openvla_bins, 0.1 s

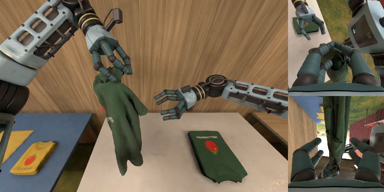R 72 45 392, -92 38 9, 18 61 -77, 70, tips 19 -43 131, 19 43 131, -19 43 131, -19 -43 131. L -63 -66 279, 54 84 8, -36 31 -88, 0, tips 19 1 131, 19 -8 133, -19 5 127, -19 23 130. Base. Head 0 38. Camera 852, 0 -79 -62

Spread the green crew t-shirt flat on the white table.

119 129 126 128 128 128 159 128 128 128 128 128 128 128 128 128 128 128 128 128 128 128 128 128 128 1 128 128 128 128 128 128 128 128 128 128 128 128 128 128 128 128 128
